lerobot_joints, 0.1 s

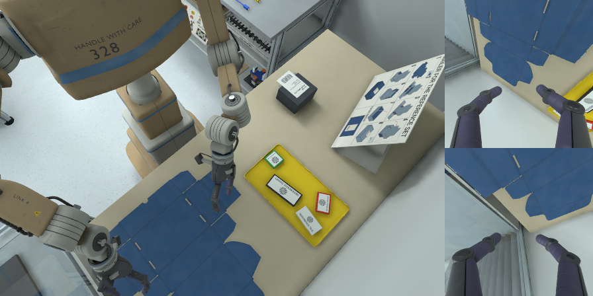R joints 92 33 -117 70 -46 -18 66, 602 -374 1017, 53 -16 -83, 45 89 12, 60, tips 0 -39 146, 0 38 147. L joints 44 -10 -27 64 -39 -65 10, 555 -25 1024, 48 -35 -81, -34 78 -53, 60, tips 0 39 146, 0 -38 147. Torso joints 649. Base. Camera 691 -118 1860, -30 21 -93, 60 80 -1
{"right_j1.pos": 91.6, "right_j2.pos": 33.2, "right_j3.pos": -117.0, "right_j4.pos": 69.7, "right_j5.pos": -46.0, "right_j6.pos": -17.9, "right_j7.pos": 65.7, "right_grip.pos": 47, "right_thumb_x.pos": 0.0, "right_thumb_y.pos": -38.7, "right_thumb_z.pos": 145.8, "right_index_x.pos": 0.0, "right_index_y.pos": 37.8, "right_index_z.pos": 146.8, "left_j1.pos": 44.4, "left_j2.pos": -10.1, "left_j3.pos": -26.7, "left_j4.pos": 63.6, "left_j5.pos": -39.0, "left_j6.pos": -65.4, "left_j7.pos": 9.8, "left_grip.pos": 48, "left_thumb_x.pos": 0.0, "left_thumb_y.pos": 38.7, "left_thumb_z.pos": 146.2, "left_index_x.pos": 0.0, "left_index_y.pos": -37.8, "left_index_z.pos": 146.7, "t1.pos": 649.2, "forward.pos": 0.0, "left.pos": 0.0, "turn_left.pos": 0.0}

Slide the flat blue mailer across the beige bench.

{"right_j1.pos": 89.7, "right_j2.pos": 31.1, "right_j3.pos": -116.7, "right_j4.pos": 61.4, "right_j5.pos": -42.2, "right_j6.pos": -17.4, "right_j7.pos": 63.5, "right_grip.pos": 48, "right_thumb_x.pos": 0.0, "right_thumb_y.pos": -39.2, "right_thumb_z.pos": 146.3, "right_index_x.pos": 0.0, "right_index_y.pos": 38.2, "right_index_z.pos": 146.8, "left_j1.pos": 53.1, "left_j2.pos": -10.5, "left_j3.pos": -25.4, "left_j4.pos": 49.9, "left_j5.pos": -44.6, "left_j6.pos": -55.9, "left_j7.pos": -1.6, "left_grip.pos": 47, "left_thumb_x.pos": 0.0, "left_thumb_y.pos": 38.1, "left_thumb_z.pos": 146.5, "left_index_x.pos": 0.0, "left_index_y.pos": -38.2, "left_index_z.pos": 146.9, "t1.pos": 649.2, "forward.pos": 0.0, "left.pos": 0.0, "turn_left.pos": 0.0}
